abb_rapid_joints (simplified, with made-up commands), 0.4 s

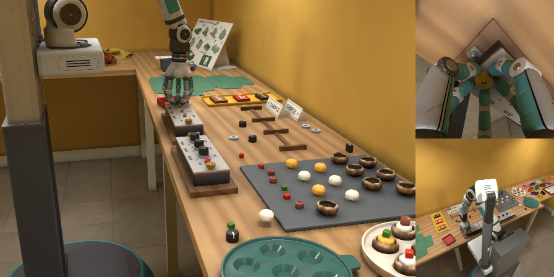R joints -15 33 125 -1 26 118, 441 98 78, -7 -2 -100, -22 -97 4, 34, tips 0 -25 147, 23 -8 146, 14 20 147, -15 20 147, -24 -8 147. Torso joints 772. Base. Camera 86 -1639 528, 25 91 -32, 96 -27 -1
MoveAbsJ [-14.5,33.5,125.1,-0.6,25.7,118.1], v10, fine, tool0;
g_MoveTo 33.5;
Set_thumb [0.0,-24.5,146.8];
Set_index [22.9,-7.8,146.2];
Set_middle [14.5,20.1,146.8];
Set_ring [-14.9,20.1,146.8];
Set_little [-23.6,-7.9,146.5];
Set_torso [771.5];
Set_base [0.0,0.0,0.0];

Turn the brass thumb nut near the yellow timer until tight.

MoveAbsJ [-16.5,32.8,126.8,-8.6,22.9,71.7], v80, fine, tool0;
g_MoveTo 33.4;
Set_thumb [0.0,-25.1,146.8];
Set_index [23.1,-7.9,146.2];
Set_middle [14.6,20.4,147.0];
Set_ring [-15.1,19.5,146.1];
Set_little [-23.8,-7.9,146.6];
Set_base [0.0,0.1,0.0];
